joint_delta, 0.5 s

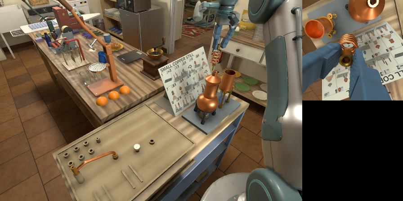R joints 53 43 56 1 81 -6, 448 -545 398, 1 1 -100, 74 68 1, 19. Torso joints 312. Base. Camera 148 234 738, 52 -55 -66, -74 -67 -3

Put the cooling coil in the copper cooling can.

R577565390496545424481 B500500500
